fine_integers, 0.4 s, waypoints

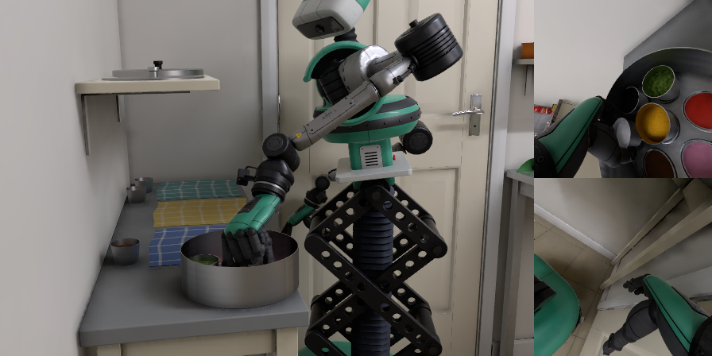R 193 -256 604, -16 -4 -99, 97 17 -17, 96, tips 15 -12 123, 21 106 124, 4 106 125, -13 107 122, -28 104 102. L 192 665 857, -21 17 -96, -65 -76 0, 33, tips 15 -12 124, 15 -76 125, 6 -45 63, -10 -42 56, -22 -42 51. Base. Camera 28 1522 1211, 15 -97 -21, -99 -15 -2
19263,-25595,60364,-19498,-23225,2044,9600,1497,-1205,12306,2111,10567,12423,396,10634,12532,-1253,10670,12162,-2815,10437,10222,19153,66492,85669,-28376,10449,3925,3298,1489,-1249,12410,1509,-7591,12540,628,-4502,6300,-1037,-4209,5649,-2175,-4158,5148,0,0,0

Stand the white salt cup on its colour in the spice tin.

19263,-25605,60356,-19497,-23223,2044,9600,1492,-1200,12307,2112,10562,12425,393,10631,12533,-1256,10666,12164,-2816,10434,10224,19173,66498,85533,-28376,10437,3935,1754,1513,-2298,12316,1601,-6531,12400,630,-4507,6296,-1058,-4234,5620,-2135,-4155,5144,4,-12,-1
